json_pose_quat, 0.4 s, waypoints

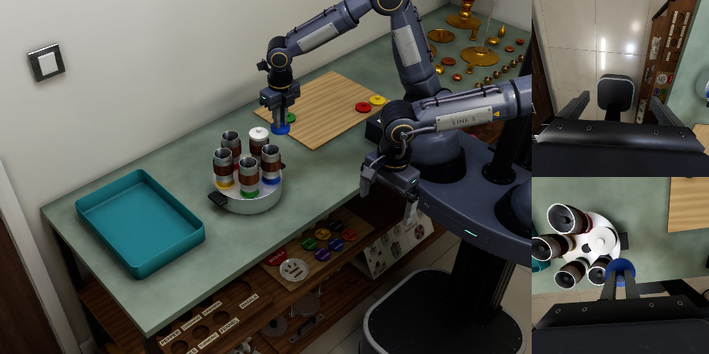R 321 -510 1040, 0 0 -100, -100 3 0, 14. L 445 -33 1129, 0 0 -100, 0 -100 0, 110. Base. Camera 1230 483 2011, -49 -57 -66, -75 66 -2
{"right": {"position": [0.321, -0.510, 1.040], "rotation": [0.001, 0.695, -0.719, -0.001], "gripper": 0.014}, "left": {"position": [0.445, -0.033, 1.129], "rotation": [0.001, -1.000, 0.000, 0.001], "gripper": 0.110}, "base": [0.000, 0.000, 0.000]}

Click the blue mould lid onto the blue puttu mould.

{"right": {"position": [0.378, -0.489, 1.060], "rotation": [-0.001, 0.695, -0.719, 0.000], "gripper": 0.000}, "left": {"rotation": [0.001, -1.000, 0.000, 0.000]}}
